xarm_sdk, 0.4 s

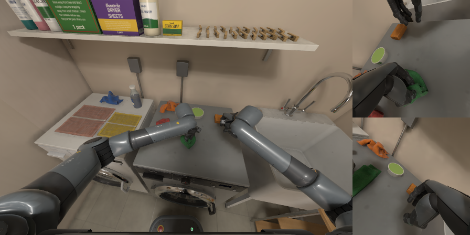R 559 -273 958, 1 1 -100, 100 -8 0, 28, tips 17 24 124, 26 69 125, 6 69 125, -15 69 121. L 514 -64 903, -29 23 -93, -72 59 37, 3, tips 17 -40 121, 25 -59 124, 6 -60 123, -13 -56 121. Base. Head 0 46. Camera 131 0 1478, 70 0 -72, 0 -100 0
right.set_servo_cartesian([559.3, -272.9, 957.9, 179.7, -0.6, 85.7])
right.set_gripper_position(252)
right.move_thumb(17.1, 24.1, 123.5)
right.move_index(25.5, 68.8, 124.8)
right.move_middle(5.6, 69.3, 124.6)
right.move_ring(-14.6, 69.2, 120.7)
left.set_servo_cartesian([513.8, -63.9, 903.2, 158.1, -0.2, -129.4])
left.set_gripper_position(29)
left.move_thumb(17.0, -39.8, 121.2)
left.move_index(24.6, -59.0, 123.6)
left.move_middle(5.6, -60.2, 123.2)
left.move_ring(-13.4, -56.4, 121.0)
base.move(0.0, 0.0, 0.0)
head.move(0.1, 45.8)

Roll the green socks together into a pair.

right.set_servo_cartesian([559.5, -273.1, 957.7, 179.8, -0.7, 85.7])
right.set_gripper_position(251)
right.move_thumb(17.2, 24.2, 123.5)
right.move_index(25.4, 68.7, 124.8)
right.move_middle(5.6, 68.8, 124.8)
right.move_ring(-15.1, 69.6, 121.4)
left.set_servo_cartesian([523.8, -72.2, 896.3, 147.2, -0.3, -125.5])
left.set_gripper_position(0)
left.move_thumb(17.8, -47.1, 118.9)
left.move_index(23.7, -53.3, 121.7)
left.move_middle(5.6, -58.2, 122.4)
left.move_ring(-13.5, -56.2, 121.0)
